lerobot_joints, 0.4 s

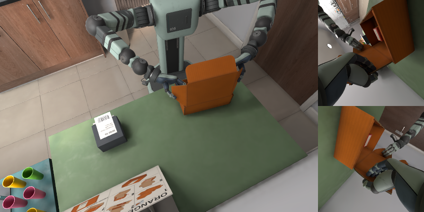R joints 131 50 45 101 0 -14 -147, 617 -144 135, 89 18 -41, -21 98 -3, 14, tips 15 29 102, 17 51 103, 4 61 104, -11 72 102. L joints 130 49 49 101 2 -13 -146, 615 125 143, 89 -20 -41, 23 97 2, 7, tips 14 -33 100, 18 -50 103, 4 -56 104, -10 -60 101. Torso joints 517. Base. Camera 1057 -262 821, -51 4 -86, 22 97 -9
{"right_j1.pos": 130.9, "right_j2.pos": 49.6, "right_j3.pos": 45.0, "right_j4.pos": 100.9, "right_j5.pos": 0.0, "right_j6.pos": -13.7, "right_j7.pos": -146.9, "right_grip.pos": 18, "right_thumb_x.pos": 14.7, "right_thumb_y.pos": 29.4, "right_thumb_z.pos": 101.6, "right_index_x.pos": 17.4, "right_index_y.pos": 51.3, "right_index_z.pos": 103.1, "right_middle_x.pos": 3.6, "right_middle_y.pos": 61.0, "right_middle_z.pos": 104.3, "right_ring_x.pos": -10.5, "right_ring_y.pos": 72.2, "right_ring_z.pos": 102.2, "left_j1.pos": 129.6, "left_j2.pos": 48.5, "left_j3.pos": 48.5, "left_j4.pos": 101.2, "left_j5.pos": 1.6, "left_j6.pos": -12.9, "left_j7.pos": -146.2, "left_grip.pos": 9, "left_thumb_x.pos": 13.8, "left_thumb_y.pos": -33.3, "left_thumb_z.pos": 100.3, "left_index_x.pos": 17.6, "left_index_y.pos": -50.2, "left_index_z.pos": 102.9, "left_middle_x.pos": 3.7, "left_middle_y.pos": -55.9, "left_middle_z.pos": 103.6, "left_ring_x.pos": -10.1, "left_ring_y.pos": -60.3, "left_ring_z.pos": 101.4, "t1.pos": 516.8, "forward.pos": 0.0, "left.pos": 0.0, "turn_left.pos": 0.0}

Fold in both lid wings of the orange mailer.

{"right_j1.pos": 133.6, "right_j2.pos": 48.2, "right_j3.pos": 45.3, "right_j4.pos": 109.5, "right_j5.pos": 4.7, "right_j6.pos": 4.4, "right_j7.pos": -139.7, "right_grip.pos": 0, "right_thumb_x.pos": 13.5, "right_thumb_y.pos": 37.7, "right_thumb_z.pos": 99.5, "right_index_x.pos": 17.4, "right_index_y.pos": 44.1, "right_index_z.pos": 102.0, "right_middle_x.pos": 3.6, "right_middle_y.pos": 51.9, "right_middle_z.pos": 103.2, "right_ring_x.pos": -10.5, "right_ring_y.pos": 68.3, "right_ring_z.pos": 102.2, "left_j1.pos": 132.1, "left_j2.pos": 46.9, "left_j3.pos": 48.9, "left_j4.pos": 109.4, "left_j5.pos": 6.3, "left_j6.pos": 4.6, "left_j7.pos": -138.6, "left_grip.pos": 0, "left_thumb_x.pos": 14.6, "left_thumb_y.pos": -42.6, "left_thumb_z.pos": 98.8, "left_index_x.pos": 17.6, "left_index_y.pos": -45.4, "left_index_z.pos": 101.9, "left_middle_x.pos": 3.7, "left_middle_y.pos": -50.1, "left_middle_z.pos": 102.8, "left_ring_x.pos": -10.1, "left_ring_y.pos": -59.1, "left_ring_z.pos": 101.5, "t1.pos": 516.8, "forward.pos": 0.1, "left.pos": -0.1, "turn_left.pos": 0.0}
